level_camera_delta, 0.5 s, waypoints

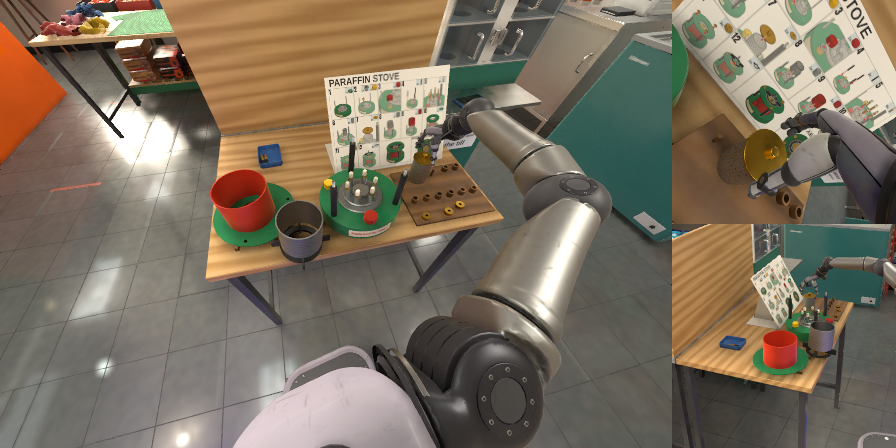R 285 456 591, 0 100 0, -28 0 96, 76, tips 13 -5 105, 20 84 105, 5 83 105, -8 34 55. Base. Head -22 55. Camera 561, 0 82 57, 100 0 0

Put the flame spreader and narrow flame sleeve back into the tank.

R500526500500500500484t500506500i500491500m500490500r500500500 B500500500 E500500
